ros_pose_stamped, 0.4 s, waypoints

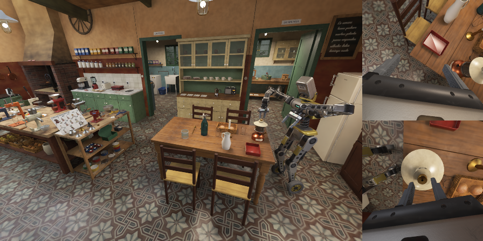R 497 -48 316, 0 0 -100, 100 0 0, 42. L 457 320 398, 53 0 -85, -1 -100 0, 110. Base. Camera 1535 1621 1084, -2 -91 -41, -100 4 -3
right_pose: {position: {x: 0.4966, y: -0.0476, z: 0.3162}, orientation: {x: -0.708, y: -0.706, z: 0.002, w: 0.000}}
right_gripper: {position: 0.0421}
left_pose: {position: {x: 0.4566, y: 0.3195, z: 0.3978}, orientation: {x: 0.961, y: -0.003, z: 0.275, w: 0.001}}
left_gripper: {position: 0.1100}
base: {forward: 0.0000, left: 0.0000, turn_left: 0.000}

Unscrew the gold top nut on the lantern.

right_pose: {position: {x: 0.4964, y: -0.0484, z: 0.2851}, orientation: {x: -0.757, y: -0.653, z: 0.003, w: 0.000}}
left_pose: {position: {x: 0.4565, y: 0.3198, z: 0.3976}, orientation: {x: 0.961, y: -0.003, z: 0.275, w: 0.001}}
base: {forward: -0.0001, left: 0.0000, turn_left: 0.000}
